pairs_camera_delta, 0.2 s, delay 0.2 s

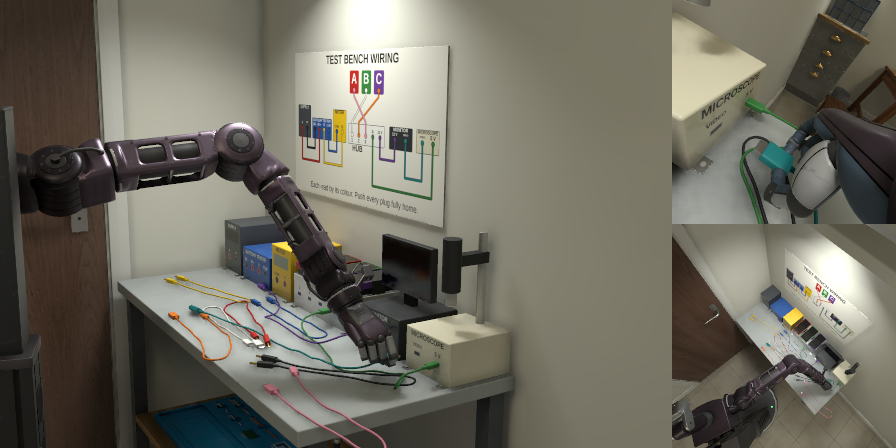R 83 245 1342, 24 92 32, 52 16 -84, 8, tips 16 25 90, 15 52 92, 5 38 53, -9 37 47, -18 35 42. Base. Camera 523, 0 -98 -19

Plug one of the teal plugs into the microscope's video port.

position x=-1 y=+1 z=+2 rotation rx=+0.0 ry=-0.1 rz=+0.0 grip=-8 thumb thumb_x=+0 thumb_y=+8 thumb_z=-3 index index_x=+2 index_y=-9 index_z=-4 middle middle_x=+0 middle_y=+1 middle_z=-1 ring ring_x=+0 ring_y=+0 ring_z=+0 little little_x=+0 little_y=+1 little_z=+0 | base forward=+0 left=+0 turn_left=+0.0
